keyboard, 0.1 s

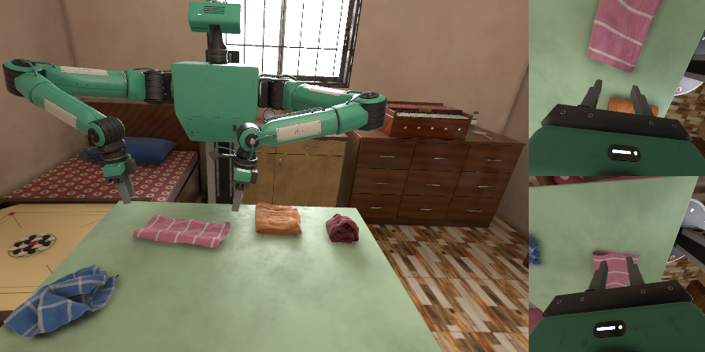R -401 431 786, 14 99 2, -13 0 99, 35. L -68 432 772, -18 98 -6, -4 6 100, 55. Base. Camera 1320, 2 40 92, 100 -4 0

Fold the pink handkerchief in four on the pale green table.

R> d4 f4 w1 q2 j1 L> a11 f7 s3 e1 l1 z7
